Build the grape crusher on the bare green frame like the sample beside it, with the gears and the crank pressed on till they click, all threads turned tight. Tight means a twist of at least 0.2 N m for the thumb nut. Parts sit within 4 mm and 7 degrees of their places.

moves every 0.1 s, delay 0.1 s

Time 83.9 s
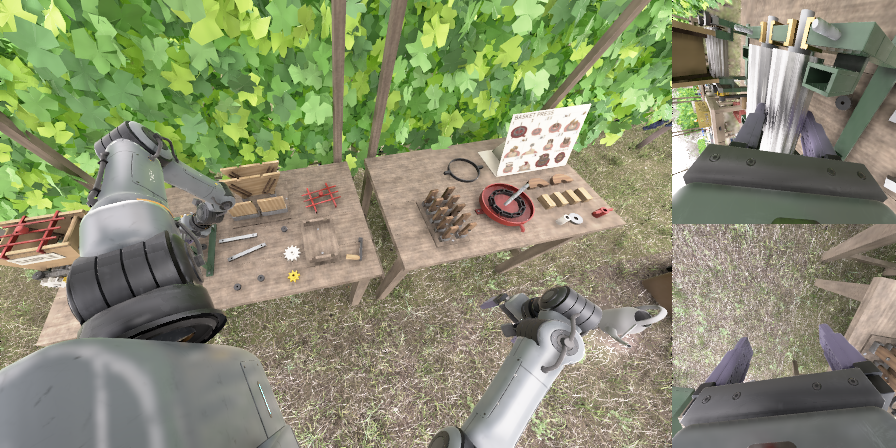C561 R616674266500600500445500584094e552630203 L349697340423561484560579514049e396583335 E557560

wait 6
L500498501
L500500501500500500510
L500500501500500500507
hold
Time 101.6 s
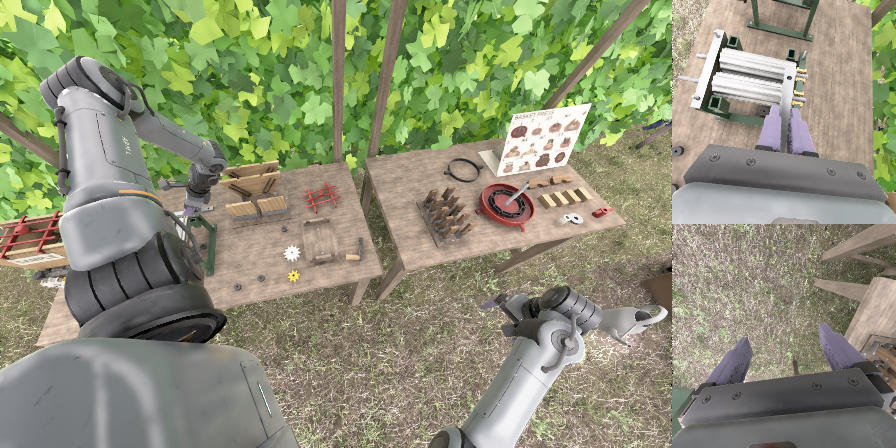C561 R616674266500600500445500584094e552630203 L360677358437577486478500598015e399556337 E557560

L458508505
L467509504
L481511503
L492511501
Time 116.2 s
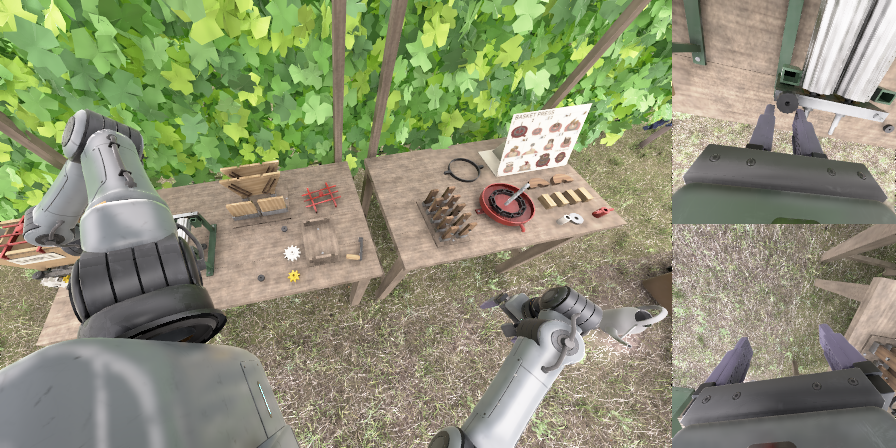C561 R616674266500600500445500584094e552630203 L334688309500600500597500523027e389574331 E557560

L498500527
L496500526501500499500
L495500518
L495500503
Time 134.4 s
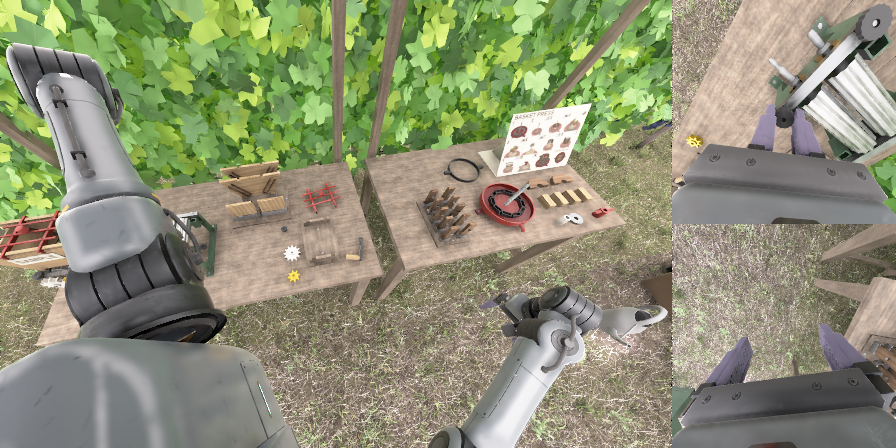C561 R616674266500600500445500584094e552630203 L365687321500600500433500574025e396550333 E557560

hold
L498499500
hold
L498500501
L499500501
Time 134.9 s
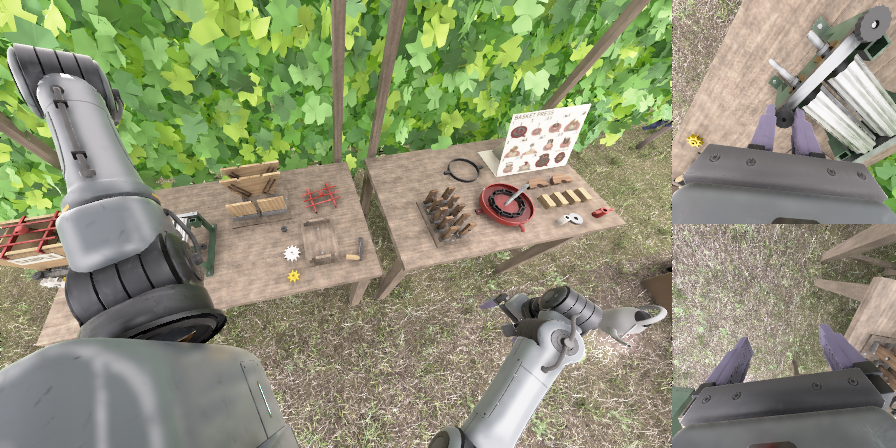C561 R616674266500600500445500584094e552630203 L365687320501600500433500574025e396550333 E557560

L500500502500500501500
hold
L501500501
L500501500
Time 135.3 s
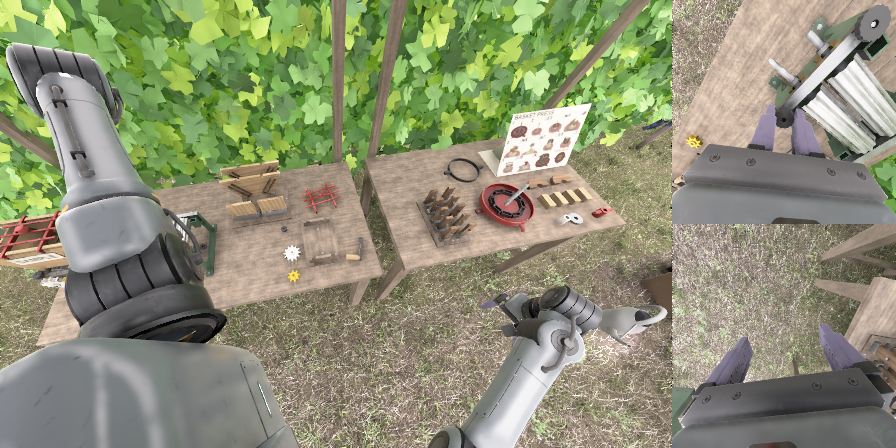C561 R616674266500600500445500584094e552630203 L365687321500600500433500574025e396550333 E557560

L499503500
L499504499
L500504500
hold
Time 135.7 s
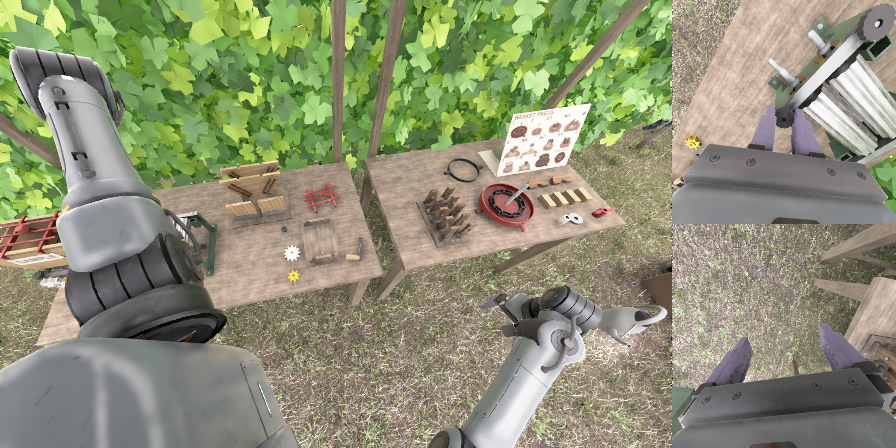C561 R616674266500600500445500584094e552630203 L365688321500600500433500574025e396551333 E557560

hold
L500500500
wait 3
L500500500500524500504
L500501501500548500500
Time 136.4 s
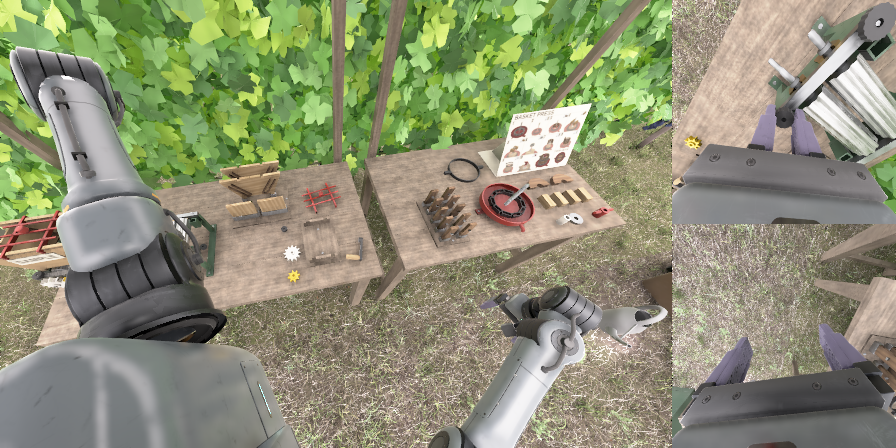C561 R616674266500600500445500584094e552630203 L365688321500600500436500577025e396551333 E557560

L500501501500556500500
L500501501500557500500
L500501500500557500500
L500501500500557500500
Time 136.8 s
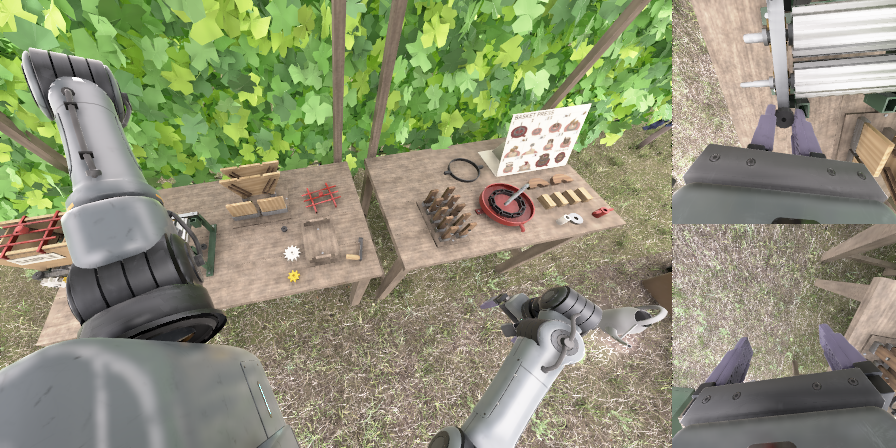C561 R616674266500600500445500584094e552630203 L365688321500600500516500599025e397552335 E557560

L500501500500557500500
L500501500500557500500
L500501500500557500500
L500501500500558500500
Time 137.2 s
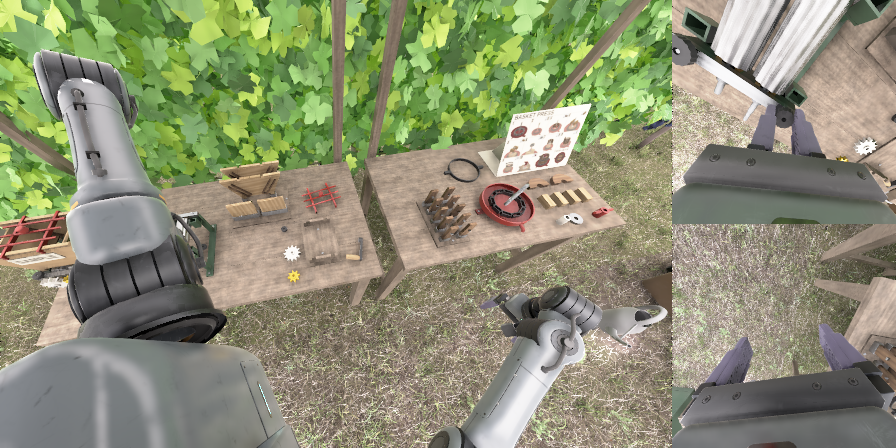C561 R616674266500600500445500584094e552630203 L365689321500600500585500552025e399553336 E557560

L500501500500557500500
L500501500500553500510
L499501500500533500500
L500501501500512500500
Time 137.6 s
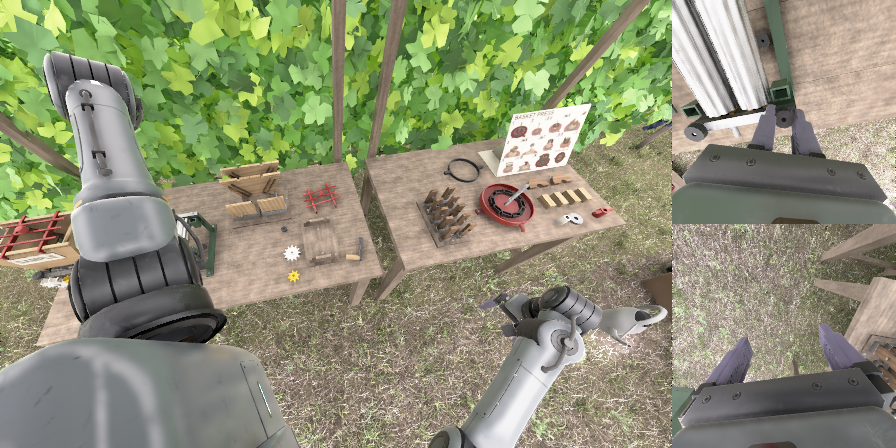C561 R616674266500600500445500584094e552630203 L365689321500600500597500476025e400554337 E557560

L504501505
L508501510
L506500513500500500492
L500499513
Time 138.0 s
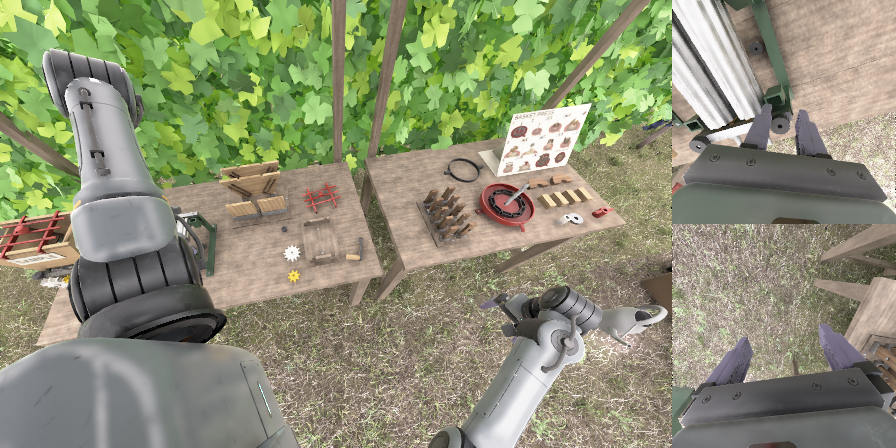C561 R616674266500600500445500584094e552630203 L367689324500600500596500471035e401553337 E557560

L494499504
L490500493
L490501482
L488500473
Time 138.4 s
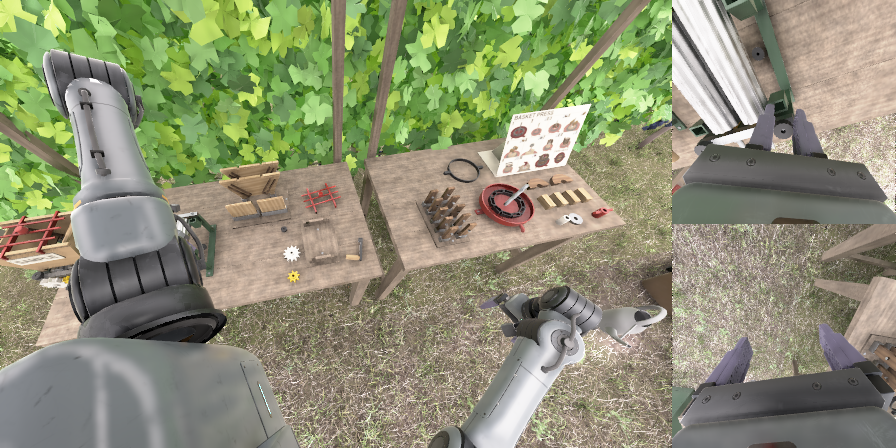C561 R617674266500600500445500584094e552630203 L366689325501600501596499471028e400554337 E557560

L489500474
L495500482
L502500494
L509500506
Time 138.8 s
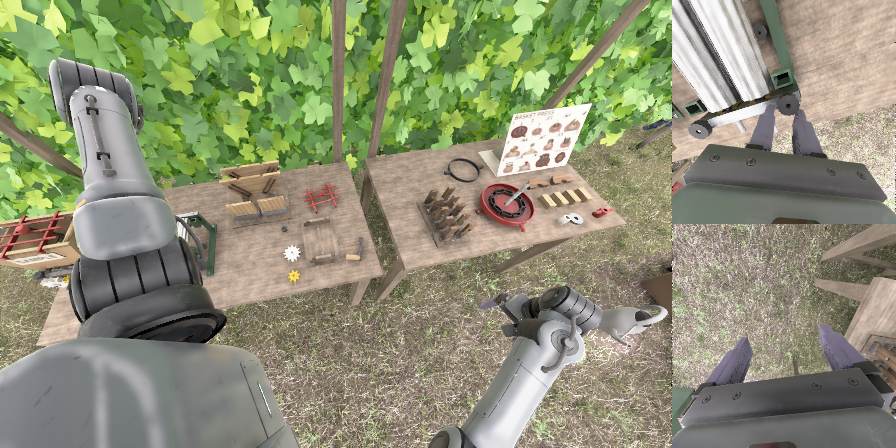C561 R616674266500600500445500584094e552630203 L363689315500600500596500471027e399556337 E557560

L511500518
L511500526
L509500524
L503500518
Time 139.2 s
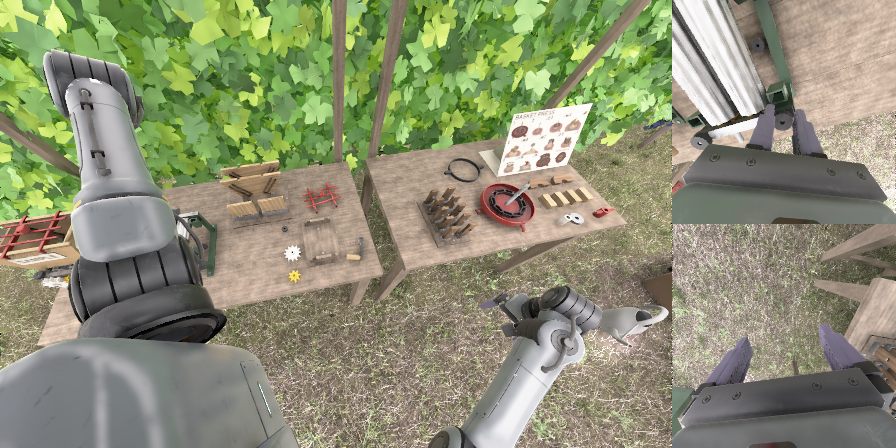C561 R616674266500600500445500584094e552630203 L366689323499600500596501471028e401554337 E557560

L497500506
L491500493
L490500482
L488500473
